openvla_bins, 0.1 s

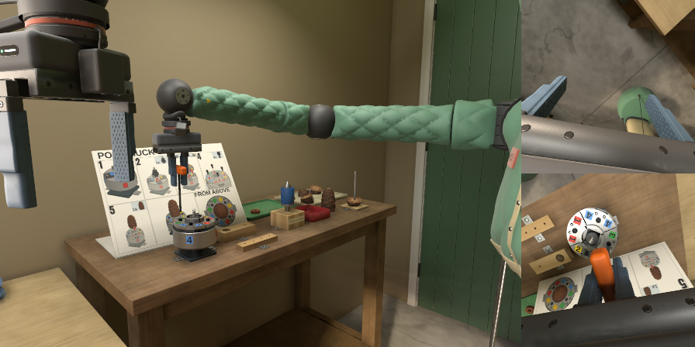R -207 19 893, 1 99 16, -84 9 -54, 15. L -168 5 331, 1 99 16, 30 -15 94, 110. Base. Camera 350, -1 -99 -16

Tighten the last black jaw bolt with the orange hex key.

129 127 129 128 87 121 14 128 128 128 128 128 128 255 128 128 128
